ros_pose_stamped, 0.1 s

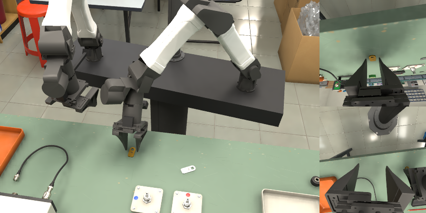R 348 -186 108, -4 5 -100, 6 100 4, 75. L 411 -4 15, 58 8 -81, -13 99 1, 34. Camera 970 266 792, -68 -22 -70, -30 95 0
right_pose: {position: {x: 0.3475, y: -0.1861, z: 0.1082}, orientation: {x: -0.030, y: -0.999, z: -0.022, w: 0.021}}
right_gripper: {position: 0.0750}
left_pose: {position: {x: 0.4112, y: -0.0041, z: 0.0155}, orientation: {x: -0.059, y: 0.949, z: 0.022, w: 0.307}}
left_gripper: {position: 0.0338}

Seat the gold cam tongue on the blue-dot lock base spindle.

left_pose: {position: {x: 0.4110, y: -0.0042, z: 0.0135}, orientation: {x: -0.058, y: 0.947, z: 0.024, w: 0.315}}
